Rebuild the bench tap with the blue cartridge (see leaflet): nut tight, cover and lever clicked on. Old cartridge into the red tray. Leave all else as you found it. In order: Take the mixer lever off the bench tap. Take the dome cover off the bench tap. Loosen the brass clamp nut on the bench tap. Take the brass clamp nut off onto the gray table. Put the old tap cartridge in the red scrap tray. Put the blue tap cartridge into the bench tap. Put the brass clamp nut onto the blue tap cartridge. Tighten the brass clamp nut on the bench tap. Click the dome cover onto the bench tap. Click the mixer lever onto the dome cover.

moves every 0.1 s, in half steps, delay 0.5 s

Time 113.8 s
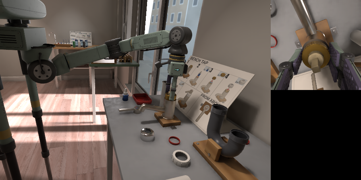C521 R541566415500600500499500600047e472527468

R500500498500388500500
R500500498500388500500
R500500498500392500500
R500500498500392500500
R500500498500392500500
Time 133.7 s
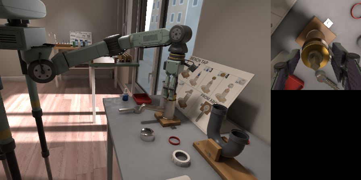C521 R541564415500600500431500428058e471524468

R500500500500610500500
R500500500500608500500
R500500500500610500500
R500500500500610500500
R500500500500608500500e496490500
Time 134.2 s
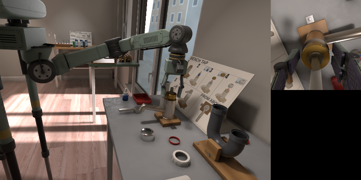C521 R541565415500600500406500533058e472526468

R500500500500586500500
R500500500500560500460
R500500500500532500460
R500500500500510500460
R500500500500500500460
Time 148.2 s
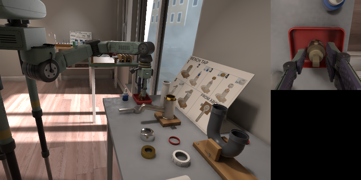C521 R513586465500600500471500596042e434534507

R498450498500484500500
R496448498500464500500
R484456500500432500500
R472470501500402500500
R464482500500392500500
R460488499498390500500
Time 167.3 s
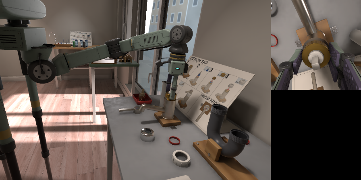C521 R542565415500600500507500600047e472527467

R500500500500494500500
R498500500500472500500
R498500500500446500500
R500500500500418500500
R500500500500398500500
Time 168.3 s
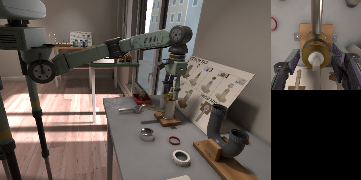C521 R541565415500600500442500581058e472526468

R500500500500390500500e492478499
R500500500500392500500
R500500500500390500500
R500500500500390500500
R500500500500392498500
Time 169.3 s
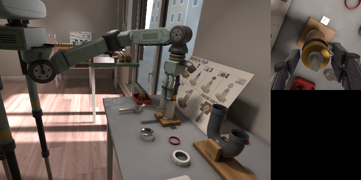C521 R541565415500600500455500411058e469517467

R500498500500392500500e500506502
R500500500500392500500
R500502500500390500500e498494498
R500500500500390500500e502506502
R500498500500396500500
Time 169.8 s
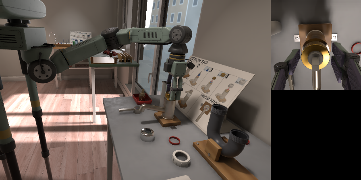C521 R541565415500600500545500411058e468515466

R500500500498420500500
R500500498500446500460
R500500500500474500460
R500500500500492500460
R500500500500498500460
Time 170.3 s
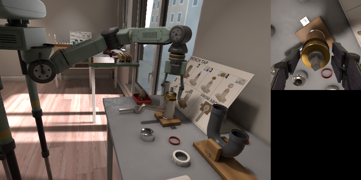C521 R542565415500600500600500490058e468515466

R500500500500500500460
R500500500500502500490
R500500500500502500490
R500500500500500500490
R500500500500504500500
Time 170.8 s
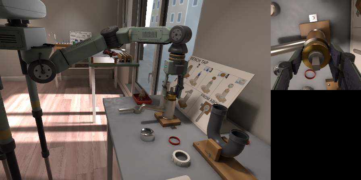C521 R541565415500600500599500516048e468514466

R500500500500526500500
R500500500500554500500
R500500500500582500500
R500500500500602500500
R500500500500608500500
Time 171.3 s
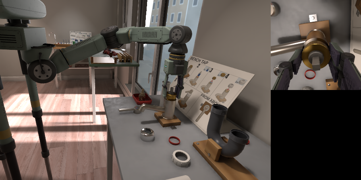C521 R541565415500600500599500514047e468514466

R502500500500610500500
R502500500500610500500
R502500500500608500500
R502500500500610500500
R502500498500608500500
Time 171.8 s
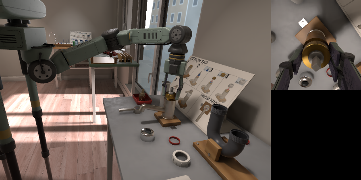C521 R541565415500600500581500441047e469518467

R502500498500610500500
R502500498500610500500
R502500498500612500500
R500500498500610498500
R500500498500608498500
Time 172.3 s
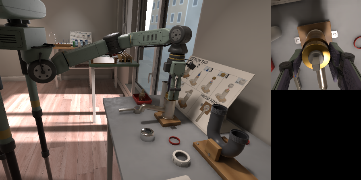C521 R541565415500600500482500402047e470522468

R500500498500612500500
R500500498500610500500
R500500498500610500500e500498498
R500500498500610500500
R500500498500610500500
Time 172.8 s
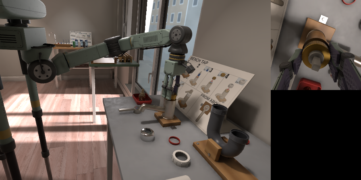C521 R541565415500600500410500456047e471525468

R500500498500608500500
R498500498500608498500
R498500498500608498500e498492502
R498500498500606500500e496486500
R498500498500582500500
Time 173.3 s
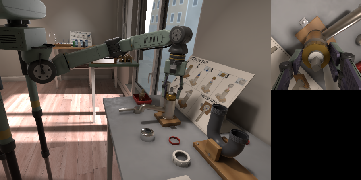C521 R542565415500600500417500555047e472527468

R498500500500554500500
R498500500500526500500
hold
hold
R498500500500500500511
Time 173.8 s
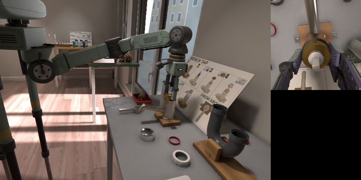C521 R542565415500600500500500600047e472526468

hold
hold
R500500500
hold
hold
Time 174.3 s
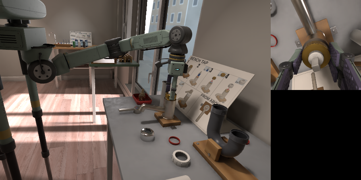C521 R541565415501600500508500600048e472526468

R500500500500496500500
R500500500500472500500
R500500500500444500500
R500500500498418500500
R500500500498400500500
R500500500500392502500
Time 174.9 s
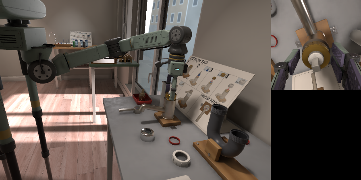C521 R541565415501600500507500600058e472526468

R500500500500392502500
R500500500500390500500
R500500500500392500500
R500498500500392500500e492478499
R502500500500392500500
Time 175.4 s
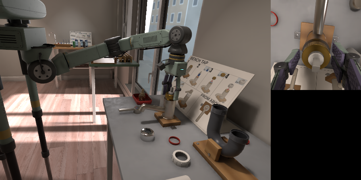C521 R541565415500600500443500582058e471524468

R500500500500392500500
R500500500500390500500
R500498500500390500500
R500500500500390500500
R500500500500390500500
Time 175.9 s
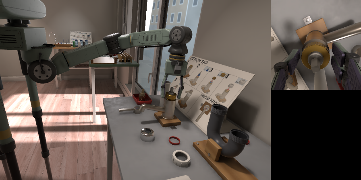C521 R542565415500600500401500483058e470519467

R500500500500392500500e496500502
R500500500500392500500
R500500500500392500500e498498500
R500498500500390500500e502506502
R500500500500390500500
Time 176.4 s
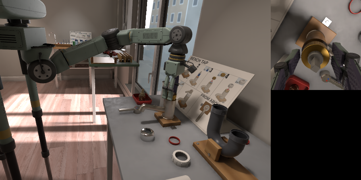C521 R542565415500600500455500411058e468515466

R500502500500392500500e496494500
R498500500500390500500e502504502
R500500500500390500500
R500500500500396500500
R500498500500420500500e502506502
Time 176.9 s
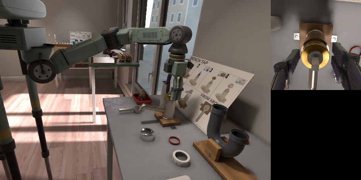C521 R541565415500600500553500415058e468515466

R500500500498448500500
R502502502498472500500
R500500500
hold
R500500500500502500460
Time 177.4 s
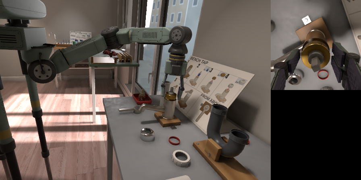C521 R541565415500600501600500498058e468515466

R500500500500500500460
R500500500500500500460
R500500500500500500460
R500500500500500500490
R500500500500500500490
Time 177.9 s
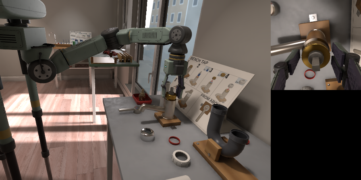C521 R541565415500600500599500516058e468515467

R500500500500500500490
hold
R500500500500506500500
R500500500500528500500
R500500500502554500500
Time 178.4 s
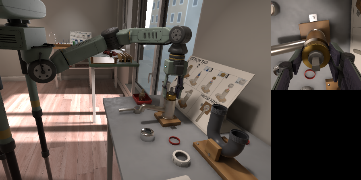C521 R541565415500600500599500516047e468515467

R500500500502580500500
R500500500500600500500e508524503
R500500500500608500500
R500500500500608500500
R500500500500610500500
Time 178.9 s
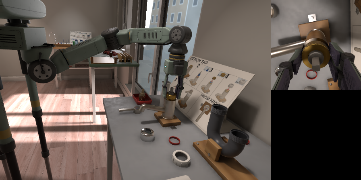C521 R541565415500600500600500501047e468516467

R500500500500612500500
R502500500500610500500
R502500500500608500500
R502500500500608500500
R502500498500608500500
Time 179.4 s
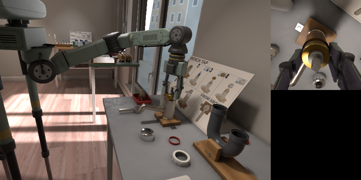C521 R541565415500600500550500414047e470522468

R502500498500610498500
R502500498500610498500
R502500498500608500500
R500500498500608500500
R500500498500608500500e496492500
